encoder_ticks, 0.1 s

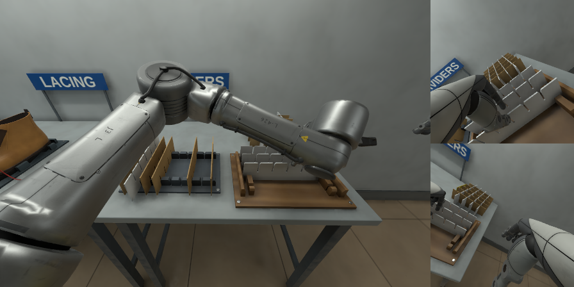R joints 11 106 19 123 97 -76 41, 503 -451 250, 0 0 -100, 100 0 0, 104, tips 9 -10 133, 25 112 135, 7 113 135, -11 113 131. L joints 109 17 -84 104 64 -94 116, 578 -179 113, 12 3 -99, -99 -11 -13, 4, tips 16 -35 134, 17 -66 136, 7 -46 77, -11 -44 70. Torso joints 500. Base. Head 9 33. Camera 142 9 438, 82 13 -55, 15 -99 0
2174,3259,2267,3443,3149,1178,2515,104,9,-10,133,25,112,135,7,113,135,-11,113,131,3283,2244,1089,3231,2781,981,3372,4,16,-35,134,17,-66,136,7,-46,77,-11,-44,70,500,0,0,2048,2148,2426

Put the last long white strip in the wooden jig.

2174,3263,2264,3442,3151,1182,2515,104,9,-10,133,25,112,135,7,113,135,-11,113,131,3272,2334,1108,3319,2773,1004,3316,4,16,-35,134,17,-65,135,7,-47,79,-11,-43,71,500,0,0,2048,2147,2426
